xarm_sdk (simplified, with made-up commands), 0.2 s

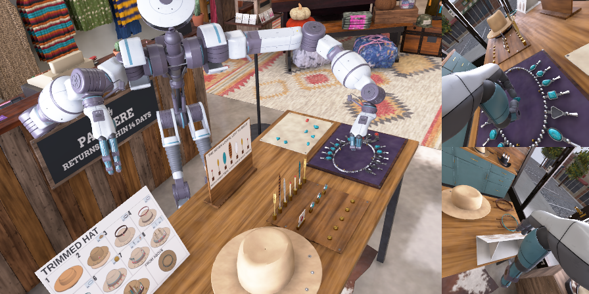R 720 -325 388, 0 0 -100, 100 0 0, 119, tips 21 -14 152, 30 130 154, 6 130 155. L 578 685 41, -3 1 -100, -69 72 3, 0, tips 24 -43 133, 27 -70 135, 9 -54 85. Base. Camera 1797 -196 1067, -81 17 -56, 27 96 -10
right.set_servo_cartesian([719.6, -324.6, 388.4, -179.9, 0.2, 90.1])
right.set_gripper_position(850)
right.move_thumb(21.3, -13.6, 151.9)
right.move_index(29.9, 129.6, 153.6)
right.move_middle(5.7, 130.3, 154.5)
left.set_servo_cartesian([578.0, 685.1, 41.1, 178.3, -0.5, -136.3])
left.set_gripper_position(0)
left.move_thumb(23.7, -43.0, 133.3)
left.move_index(27.2, -69.7, 135.5)
left.move_middle(9.0, -53.9, 85.0)
base.move(0.0, 0.0, 0.0)

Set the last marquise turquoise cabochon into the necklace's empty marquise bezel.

right.set_servo_cartesian([719.6, -324.8, 388.5, -180.0, 0.1, 90.1])
right.move_thumb(21.2, -13.5, 151.9)
left.set_servo_cartesian([625.6, 730.9, 41.2, 177.6, 0.4, -136.0])
left.move_thumb(24.0, -45.8, 132.1)
left.move_index(27.3, -67.2, 134.3)
left.move_middle(9.0, -53.9, 84.8)
